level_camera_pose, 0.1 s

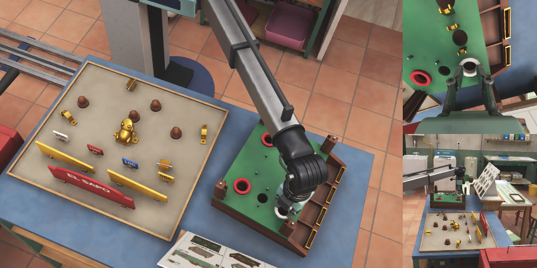R 269 1042 383, 0 100 0, 70 0 -71, 30. Base. Camera 1147, 3 86 50, 100 -4 0
R567760346500600500570500429030 B500500500

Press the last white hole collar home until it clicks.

R567761346500600500570500429025
